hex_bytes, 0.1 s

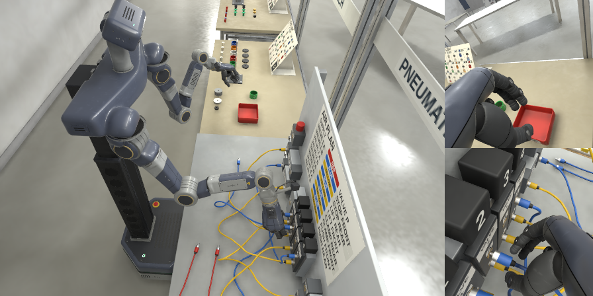R 254 1007 515, 40 91 14, -6 18 -98, 25, tips 15 27 124, 24 66 126, 6 67 125, -10 40 66, -22 40 60. L 69 879 1294, 31 94 -10, -80 21 -56, 27, tips 15 -26 124, 23 -68 125, 6 -68 126, -10 -41 66, -22 -39 60. Base. Camera 1981, 2 74 68, 100 -2 0

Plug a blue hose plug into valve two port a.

800800800800800800D99800800800800800800800800800800800800800800800800800800800800800B77800800800800800800800800800800800800800800800800800800
